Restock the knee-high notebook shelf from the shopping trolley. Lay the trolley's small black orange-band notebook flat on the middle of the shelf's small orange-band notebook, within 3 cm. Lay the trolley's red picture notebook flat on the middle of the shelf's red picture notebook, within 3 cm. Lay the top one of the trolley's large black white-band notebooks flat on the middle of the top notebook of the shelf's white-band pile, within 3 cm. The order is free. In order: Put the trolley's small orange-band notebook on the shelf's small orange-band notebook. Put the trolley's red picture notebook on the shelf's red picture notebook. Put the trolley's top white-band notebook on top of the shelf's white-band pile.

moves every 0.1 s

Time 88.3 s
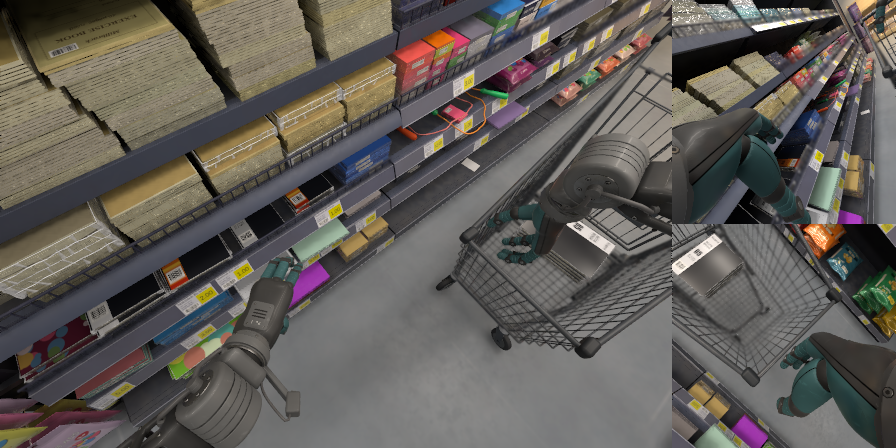C560 R579629322452576543557564449050t508533624i523592628m503603623r488597622e646565250 L479637291509591542481543412096t515512623i521394624m504393625r488393621e398628196 E480560

B523432479
B523434479
B523436480
B523439481
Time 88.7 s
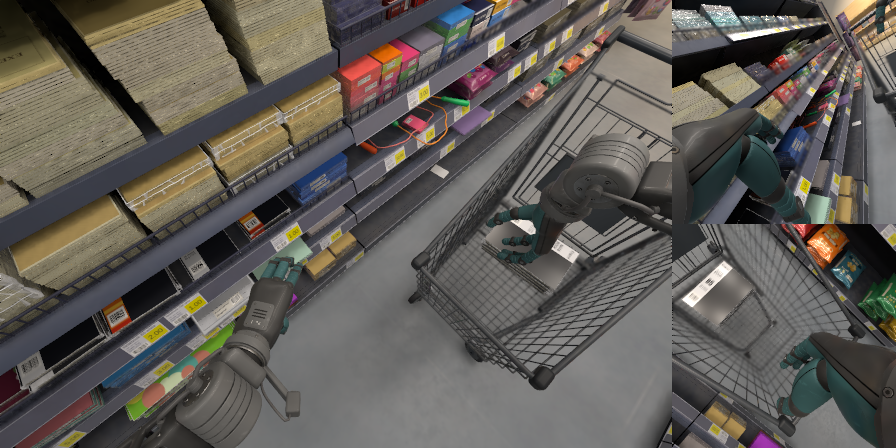C560 R579629322452576543557565449050t508533624i523592628m503603623r488597622e646565250 L479637291509590542480543412096t515512623i521394624m504393625r488393621e398628196 E480560

B523442482
B522446482
B522449483
B521453485
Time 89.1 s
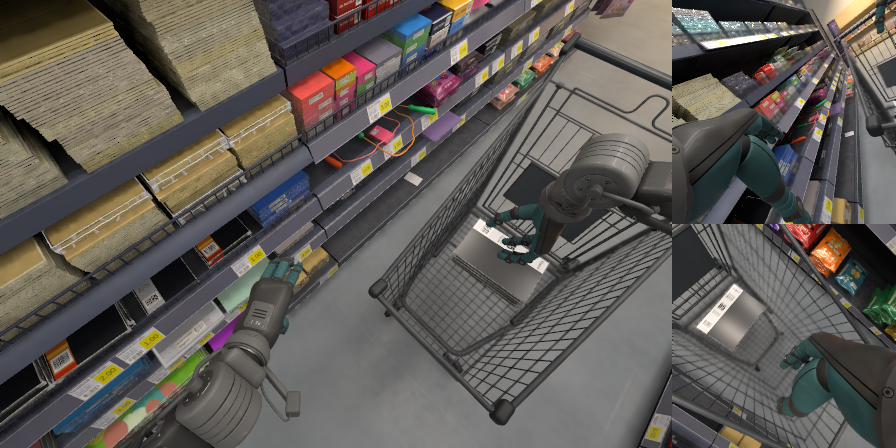C560 R579629322452576543557564449050t508533624i523592628m503603623r488597622e646565249 L479637291509590542481543412096t515512623i521394624m504393625r488393621e398628196 E480560

B520457486
B518461487
B517464488
B515469490
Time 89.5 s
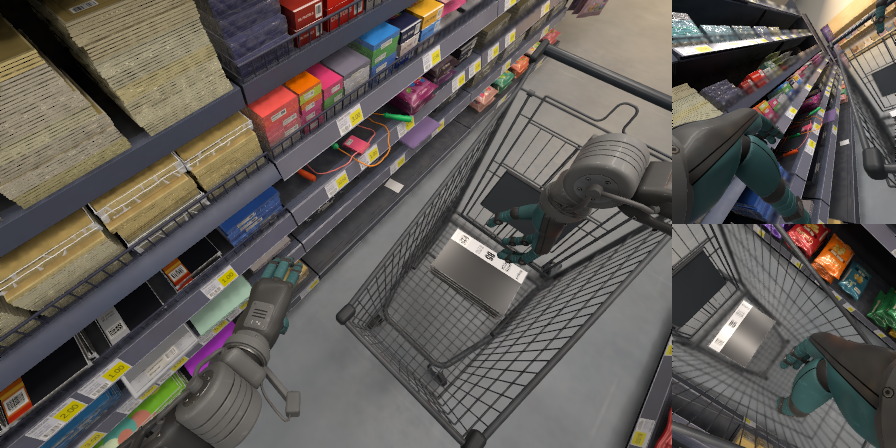C560 R579629322452576543557564449050t508533624i523592628m503603623r488597622e646565250 L479637291509590542481543412096t515512623i521394624m504393625r488393621e398628196 E480560

B514473491
B512477492
B510481493
B507486495
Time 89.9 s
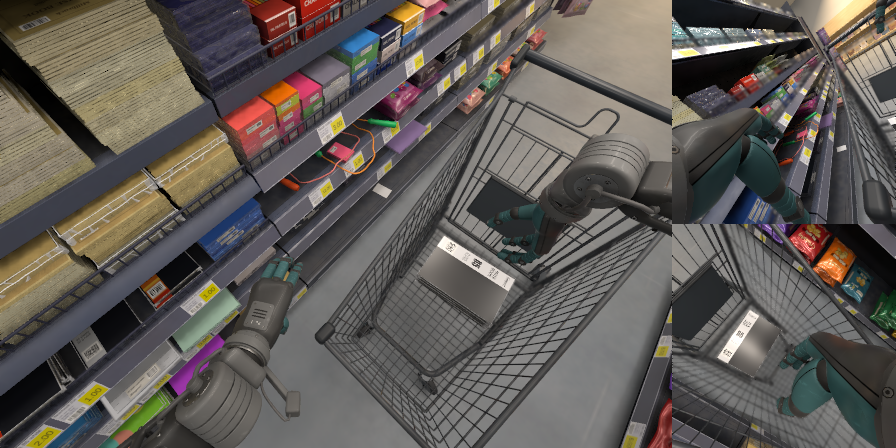C560 R579629322452576543557564449050t508533624i523592628m503603623r488597622e646565249 L479637291509590542481543412096t515512623i521394624m504393625r488393621e398628196 E480560

B505490497
B503494498
hold
hold
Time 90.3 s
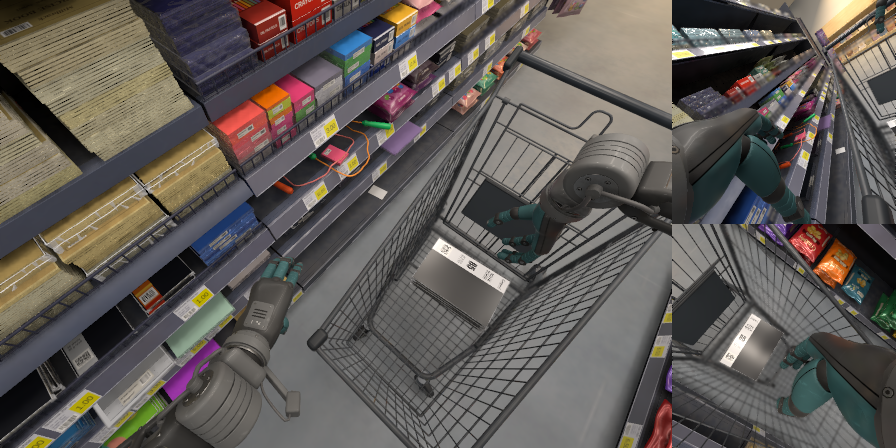C560 R579629322452576543557564449050t508533624i523592628m503603623r488597622e646565249 L479637291509590542481543412096t515512623i521394624m504393625r488393621e398628196 E480560

hold
R506509500499500499500t507470500i498500498m501488502r500495500 L509500507499497498500t500496501i500509501m500505500r500505500
R514519502498500498500 L520500516498494496500
R524529504497500496500t506474500i498499498 L532499525497491493500t500493501i500508501r500505500
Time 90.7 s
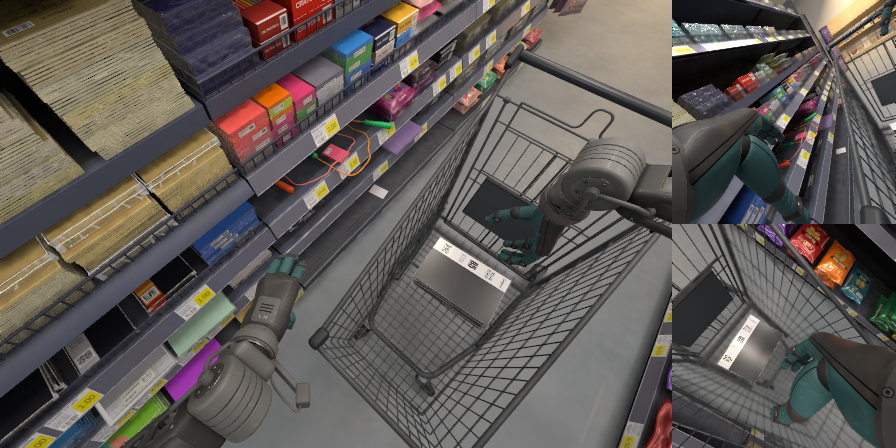C560 R581633323453578542557563448065t513513625i522591626m504594625r488593622e646565250 L482637294510591541485542410095t515509624i521402625m504397625r488397622e404631200 E480560

R529535505496499495500 L538499530497489491500t500493501i500506500m500505500r500505500
R530540504495499495500 L541500532496488491500t500494500i500506500m500505500r500505500e554516535
R530541504496499495500 L541500532496488491500t500495500i500505500m500505500r500505500e554510534
R529541503496499494500 L541499532497488491500t500496500i500506500m500505500r500505500e554506531
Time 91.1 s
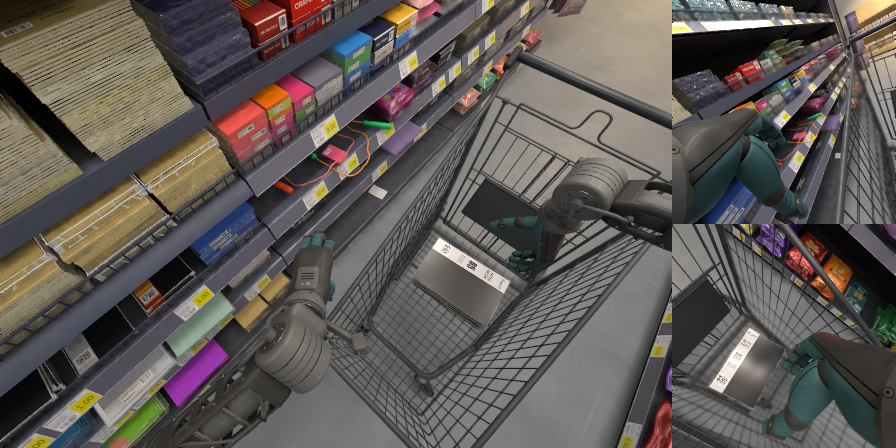C560 R593649324458583537562555445073t515503625i521591625m504591625r488592622e645566251 L498637307515592537505537407081t515502624i521409625m504403625r488403621e425638214 E480560

R528541503496500494500 L541500532497488490500t500495500i500506500m500505500r500505500e554502528
R526542501495500494500 L541499532496487490500t500495500i500505500m500505500r500505500e552496528
R524544500495499494500 L540499532496487491500t500495500i500506500m500505500r500505500e541485534
R521545500495499494500 L540499532497488491500t500495500i500505500m500505500r500505500e530475541
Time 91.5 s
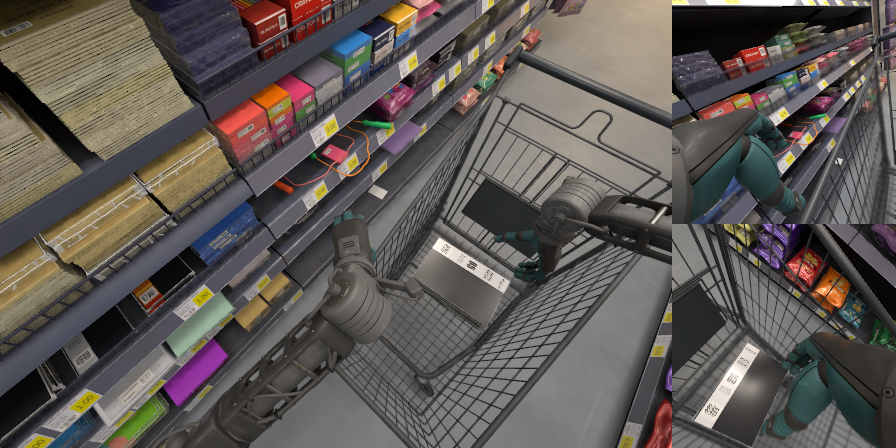C560 R605667324465589530567546442073t515502625i521591625m504591625r488592622e643570257 L516637320521591535527529408069t515496624i521415625m504409625r488409621e446636227 E480560

R518546499495499494500 L539500533497488491500t500495500i500505500m500505500r500505500e525468543
R514547496495500494500 L538504532497488491500t500496500i500505500m500505500r500505500e526466540
R513548494495500493500 L536510529497489491500t500496500i500505500m500505500r500505500e526465534
R511549493495499493500 L528525522498492494500t500496500i500505500m500505500r500505500e517471525
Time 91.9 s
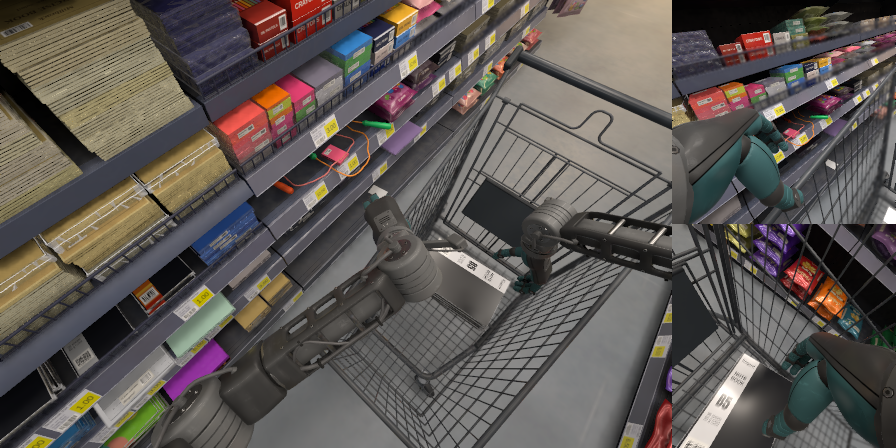C560 R612687323473593523571536439073t515502625i521591625m504591625r488592622e639577265 L532639333527590535545520413058t515491624i521422625m504415625r488415621e457622243 E480560

R509548493495499494500 L517538515499496496500t500496500i500505500m500505500r500505500e509478518
R506543493496500495500 L507540509t500496500i500505500m500505500r500505500e502487511
R505537494496500495500 L502532505t500496500i500505500m500505500r500505500e500492506
R505528496497499496500 L501518501t500496500i500505500m500505500r500505500e500496503
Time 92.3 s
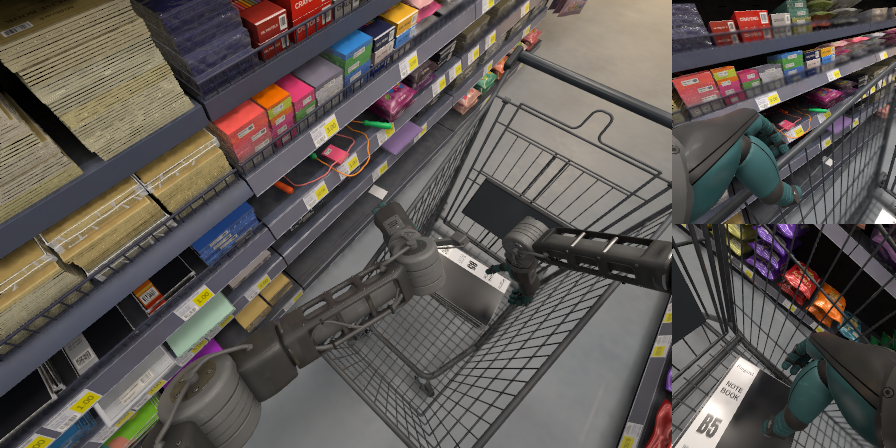C560 R615705320480597516574526438073t515502625i521591625m504591625r488592622e632587273 L537653338529589535549518415047t515486624i521428625m504421625r488421621e460616248 E480560

R504519497498499497500 L500506500500500500500t500496500i500505500m500505500r500505500
R502510499499500498500 L500501500t500496500i500505500m500505500r500505500
Lt500495500i500505500m500505500r500505500
Lt500495500i500505500m500505500r500505500
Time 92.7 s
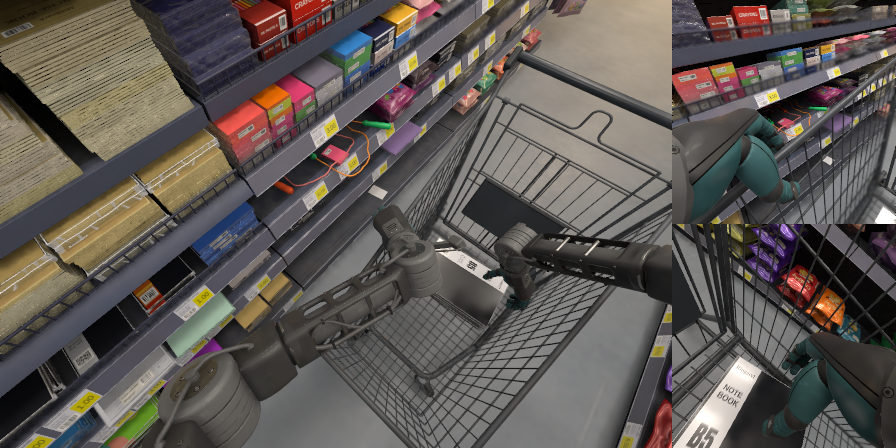C560 R616711320483597514575522438073t515502625i521591625m504591625r488592622e629591275 L537655338529589535549518415036t515482624i521434625m504427625r488427621e460615249 E480560

Lt500495500i500505500m500505500r500505500
Lt500495500i500505500m500505500r500505500
Lt500495500i500505500m500505500r500505500
Lt500495500i500505500m500505500r500505500
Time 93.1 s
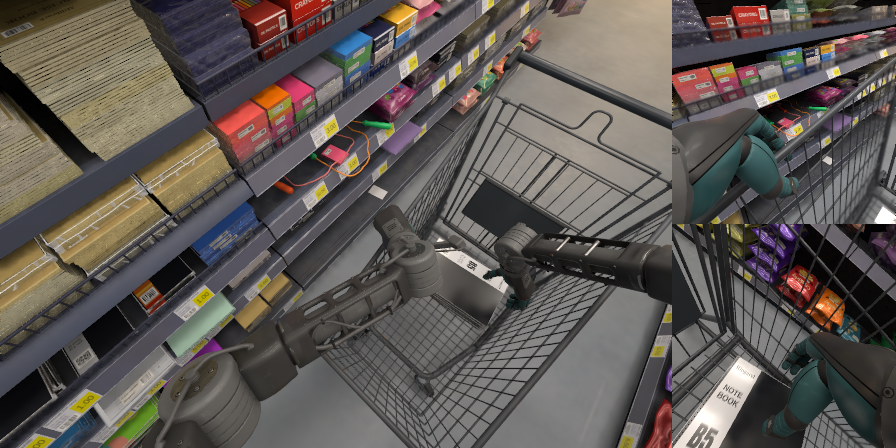C560 R616710320483597514575522438073t515502625i521591625m504591625r488592622e629591275 L537655338529589535549518415024t515476624i521440625m504433625r488433621e460615249 E480560

Lt500495500i500505500m500505500r500505500
Lt500495500i500501500m500505500r500505500
Rt498490499m500514499r500509500 Lt500495500m500505500r500505500
Rt498490500m500515499 Lt500495500m500505500r500505500
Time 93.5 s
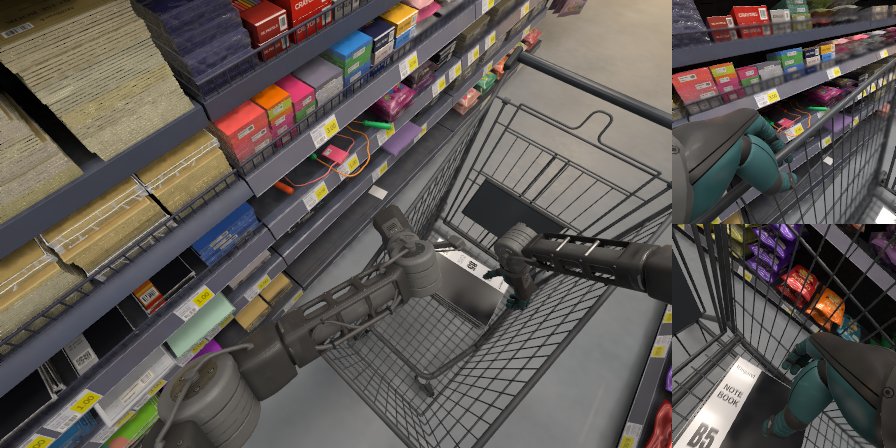C560 R616710320483597514575522438076t515501625i521591625m504594625r488593622e629591275 L537655338529589535549518415014t515470625i521442626m504439626r488439622e460615249 E480560

Rm500513499r500508500 Lt500495500m500506500r500505500
Rm500508500 Lt500495500m500506500r500505500
Lt500495500m500506500r500505500
Lt500495500m500505500r500505500
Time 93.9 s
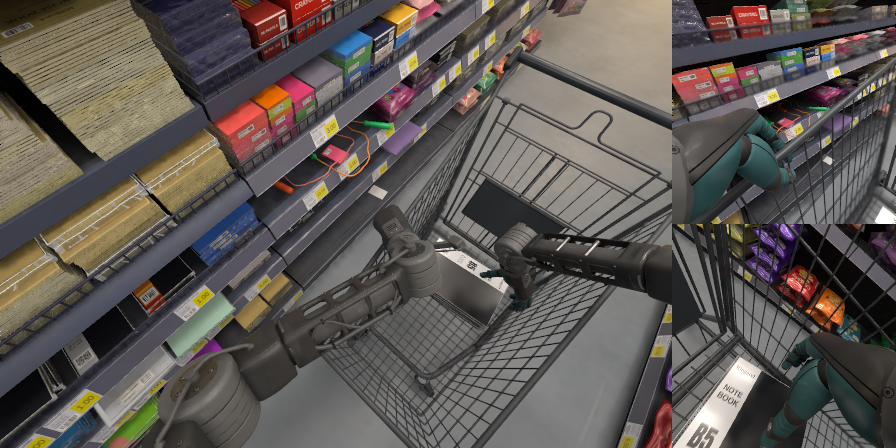C560 R616710320483597514575522438092t513493624i521591625m504609625r488601622e629591275 L537655338529589535549518415006t515465625i521441626m504446626r488445622e460615249 E480560

Lt501488496i500509497m500503498r500504500
Lt502475489i499517494m500505496
R500500500 Lt504466482i499523490m501508494
Lt503468483
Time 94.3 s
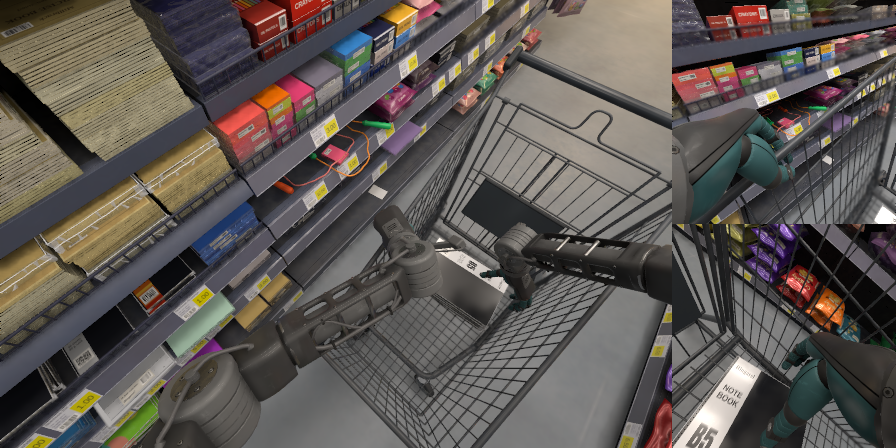C560 R616710319483597514575522438092t513493624i521591625m504610625r488601622e629591275 L537655338529589535549517415000t516461624i520442626m504449624r488449622e460615249 E480560

Lt503468483i500523489m501508496r500502500
Lm500509496
Lt502469484
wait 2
R500499501
R500499502
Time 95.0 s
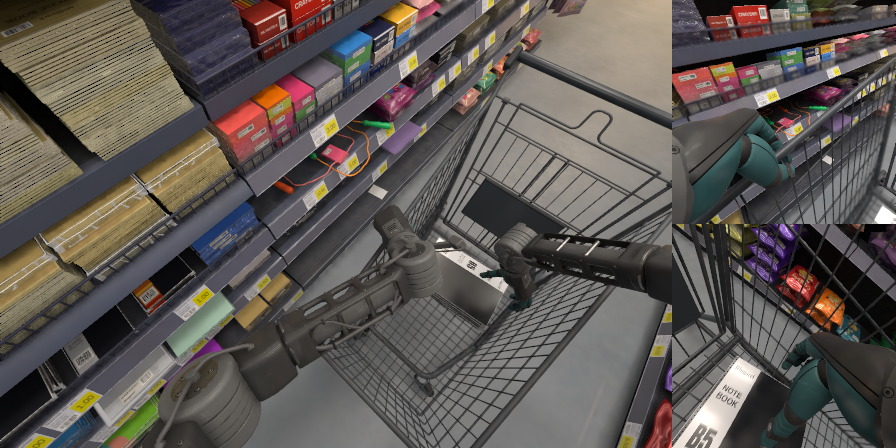C560 R616710319483597514575522438092t513493624i521591625m504610625r488601622e629590275 L537655338529589535549517415000t517460624i519443625m504449624r488451622e460615249 E480560

hold
hold
hold
R501512500495499503500 Lt501469483i501523489m501507496
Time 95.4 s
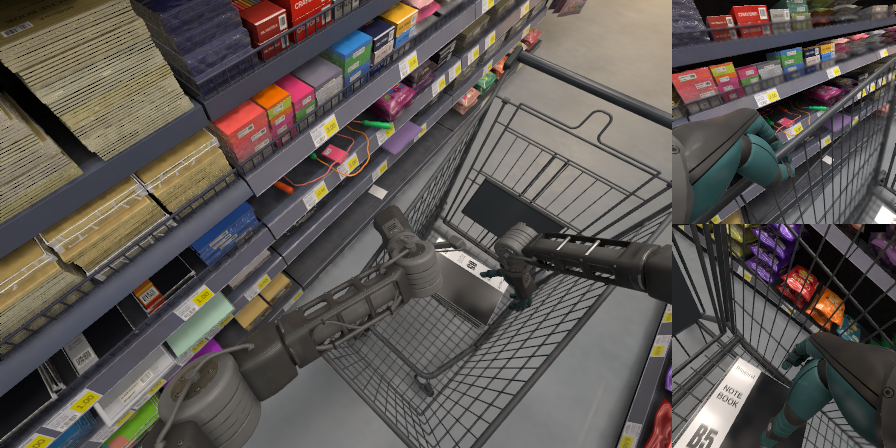C560 R616711320482597514575522438092t513493624i521591625m504610625r488601622e629590275 L537655338529589535549517415000t517460624i519443625m504449624r488451622e460615249 E480560

R503524500490498506500
R502529501489497506500
R501525503491498505500
R500520502
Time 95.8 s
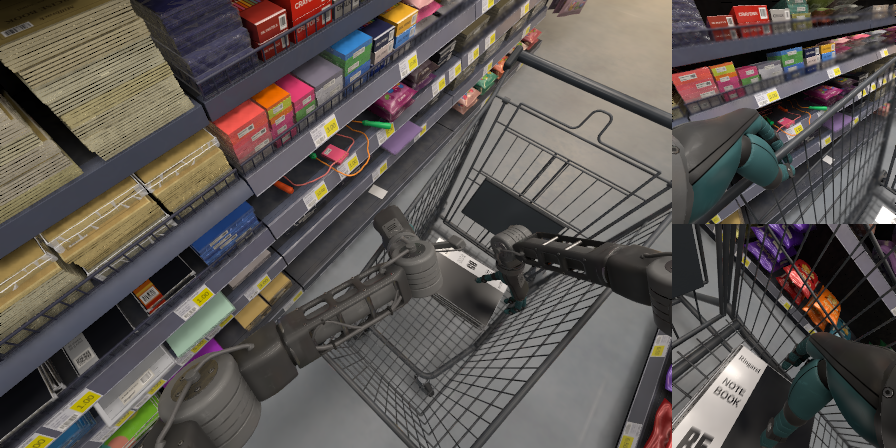C560 R617722319474597499575519437092t513493624i521591625m504610625r488601622e621600279 L537656338529589535549517415000t517461623i520443625m505449624r488451622e460615249 E480560

R500514502499499501500
R496507505 Lt500469484
R490502509501500501500
R486499512
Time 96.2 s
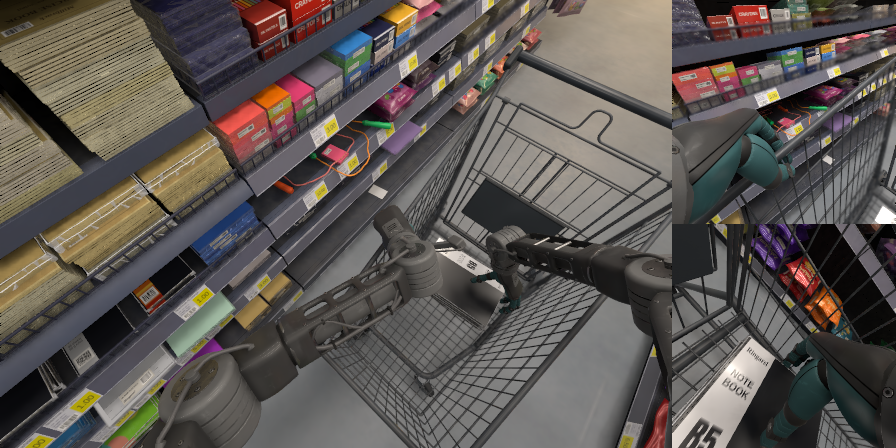C560 R615724321473596499576520438094t513493624i521593625m504610625r488601622e617603280 L537656338529589535550517415000t517461623i520443625m505449624r488451622e460615249 E480560

R485499513i500498500
R485500514i500495501
R486500513i500493501
R488500510500500501500i500491501
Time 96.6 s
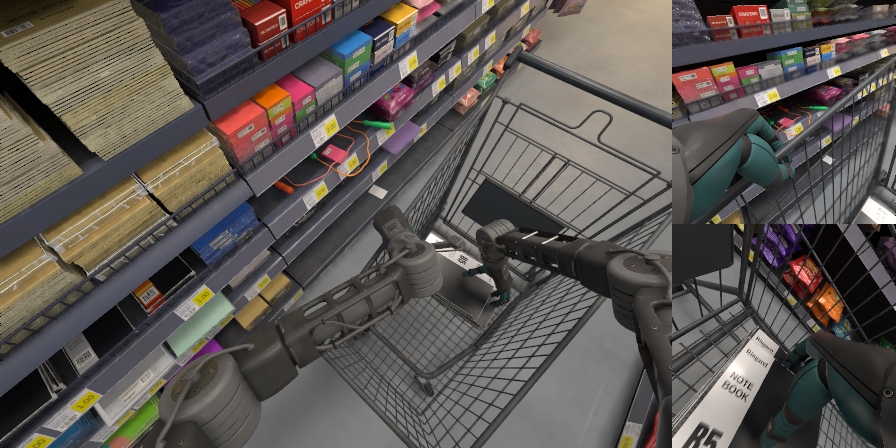C560 R609724326473596499575520438092t513493624i521591626m504610625r488601622e612605283 L537656338529589535550517415000t517461623i520443625m505449624r488451622e460615249 E480560

R490501509500499502500i500491500 Lt499469484m500507497
R491501508500500502500i499494500
R490500509501500502500i499498499
R491500508i500499500m501499501
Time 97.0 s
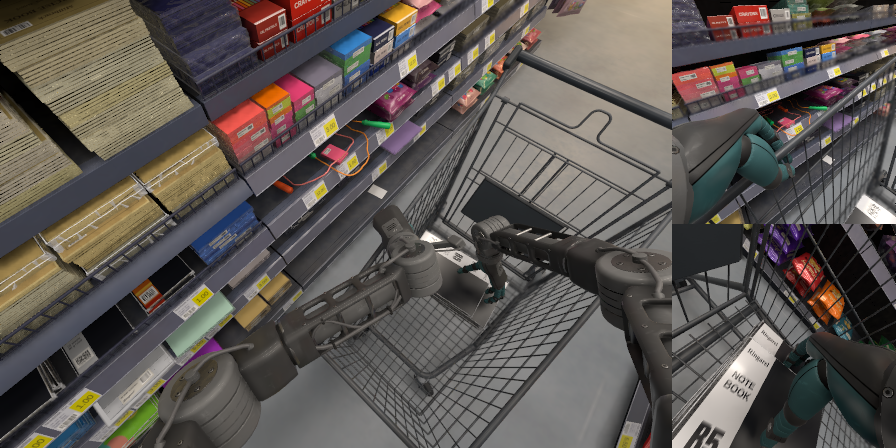C560 R606724328471596499575522438094t513493624i520594625m503611625r488601622e609607284 L537655338529589535550517415000t517461623i520443625m505449625r488451622e459615249 E480560

R493500506m502498501
Ri501491501m502497501
Ri502487502m502495501
R496500504502500501500i502486502m501494501
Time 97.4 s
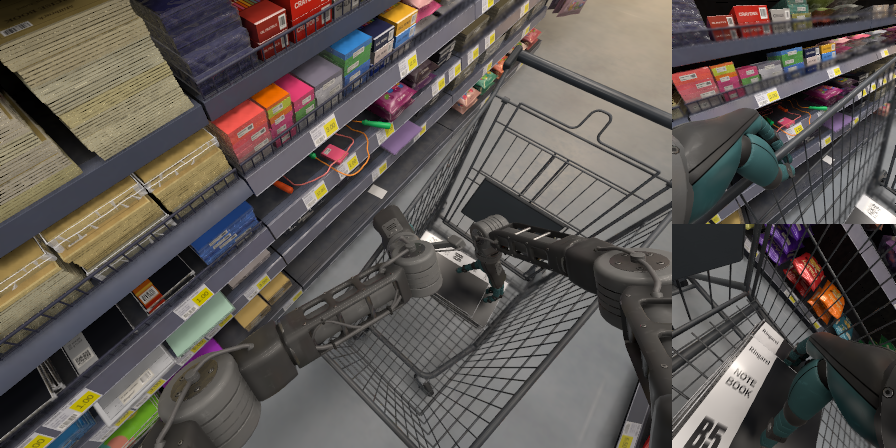C560 R606724329472596498575521438094t513493624i521595625m505609625r488601622e609607284 L537655338529589535550517415000t517460623i520443625m505449625r488451622e459615249 E480560

R495497504504500500500i502485501
R493493505507501498500i501485501m499497500 Lt498469484
R493488505511503494500m499502499
R492484504514504491500i499485501m499504499
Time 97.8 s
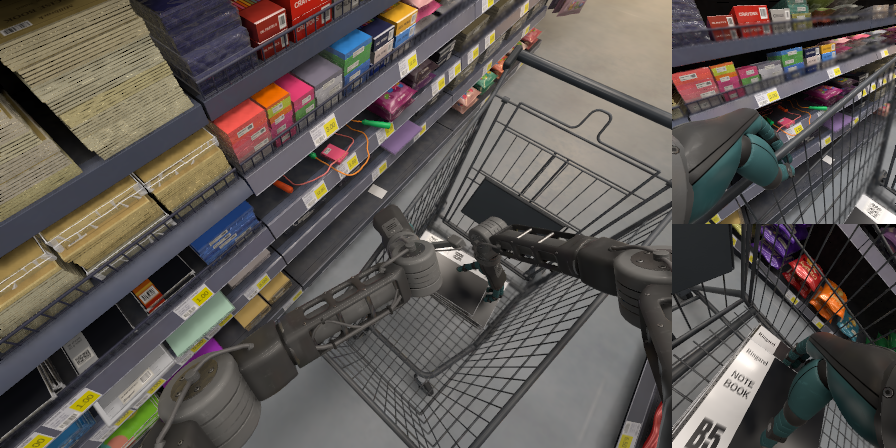C560 R606721328478597509575522438093t513493624i522595625m505606625r488601622e613603283 L537655338529589535550517415000t516460623i520443626m505449625r488451622e459615249 E480560

R492483504515504490500
R491483504516504489500i498485501
R491484504517504489500m500501500
R491484505517504490500i499485501
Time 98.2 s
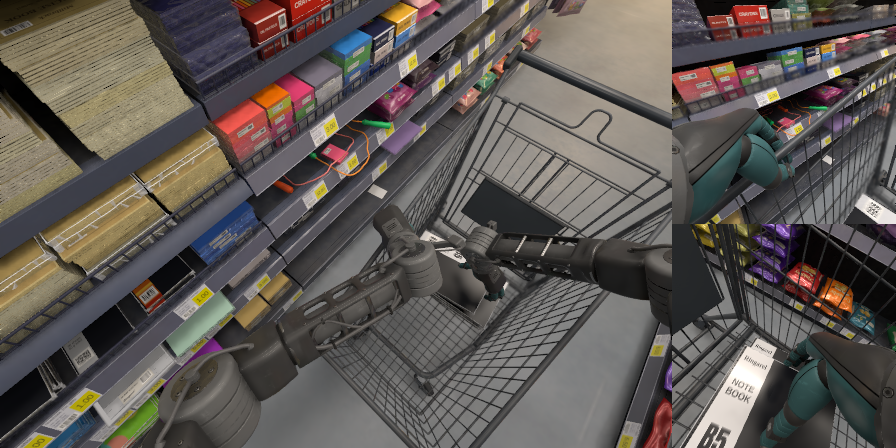C560 R604715329495595531575524438094t513493624i520595625m504609625r488601622e619597282 L537655338529589535550517415000t516460623i520443626m505449625r488451622e460615249 E480560

R491484506516505490500i501485501e502493502
R490485506516505489500i502485501
R489485507517504489500i504484501 Lt497470484i499524488
R489485508517504490500i505484501
